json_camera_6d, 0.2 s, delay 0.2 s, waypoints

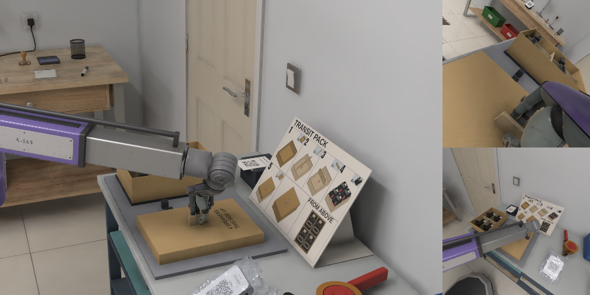R -64 200 1759, -2 92 39, -46 -36 81, 17, tips 15 32 120, 23 63 122, 6 65 122, -8 31 76, -18 32 69. Base. Camera 945, 2 -92 -40
{"arm": {"position": [-0.064, 0.200, 1.759], "rotation": [-0.886, 0.161, -0.435, -0.463, -0.356, 0.812], "gripper": 0.017, "thumb": [0.015, 0.032, 0.120], "index": [0.023, 0.063, 0.122], "middle": [0.006, 0.065, 0.122], "ring": [-0.008, 0.031, 0.076], "little": [-0.018, 0.032, 0.069]}, "base": [0.000, 0.000, 0.000]}

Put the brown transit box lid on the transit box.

{"arm": {"position": [-0.063, 0.200, 1.759], "rotation": [-0.887, 0.167, -0.431, -0.462, -0.360, 0.810], "gripper": 0.020, "thumb": [0.015, 0.031, 0.122], "index": [0.023, 0.065, 0.123], "middle": [0.006, 0.063, 0.122], "ring": [-0.008, 0.031, 0.078], "little": [-0.018, 0.033, 0.071]}, "base": [-0.001, 0.000, 0.000]}
